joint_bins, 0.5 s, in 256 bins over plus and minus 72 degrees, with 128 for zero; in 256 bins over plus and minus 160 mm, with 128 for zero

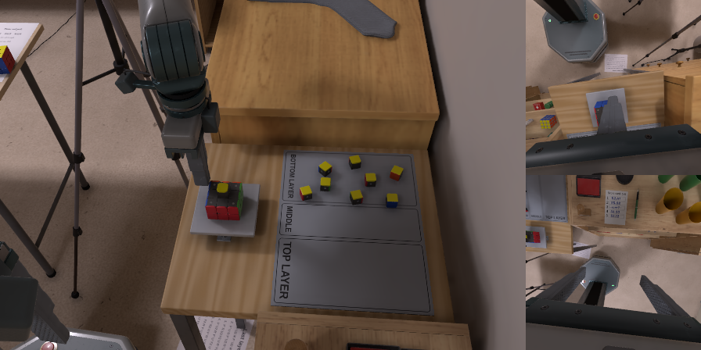R joints 100 36 -78 131 -72 98 -83, 422 -131 1196, 0 0 -100, 0 -100 0, 128. L joints 68 66 -88 132 -109 83 72, 421 318 943, 0 -1 -100, -8 100 -1, 0. Torso joints 814. Base. Camera 648 -196 1603, -14 62 -77, 98 17 -5

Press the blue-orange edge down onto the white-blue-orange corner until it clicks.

128 128 128 128 128 128 128 255 127 127 128 125 127 127 127 0 128 128 128 128
